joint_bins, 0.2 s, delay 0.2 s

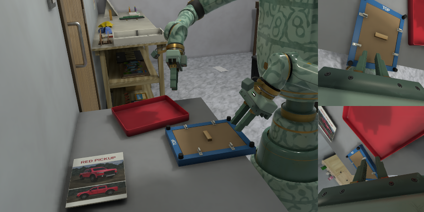R joints 62 47 -79 108 -124 55 68, 465 -104 120, 22 55 -80, -35 -72 -60, 24. L joints 17 50 -55 136 39 -87 -84, 345 162 79, 49 -20 -85, -4 -98 21, 22. Torso joints 361. Base. Camera 716 830 506, -18 -88 -43, -97 23 -6

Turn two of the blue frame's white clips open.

133 92 123 107 105 171 185 55 140 111 138 111 171 83 204 50 129 128 128 128
